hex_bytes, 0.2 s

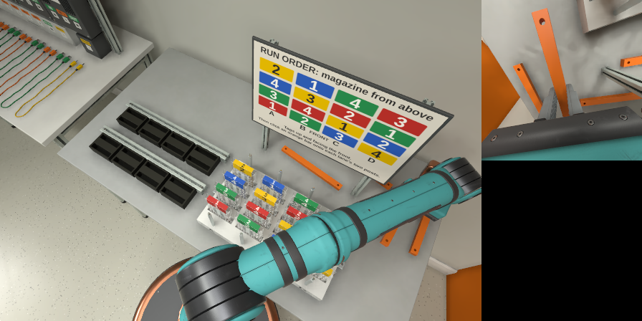R 437 810 270, -4 100 4, -79 -6 61, 19. Base. Camera 905, -3 88 48, 100 3 0

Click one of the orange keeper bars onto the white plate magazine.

9CB8D26FD7C27EE826FF1800800800
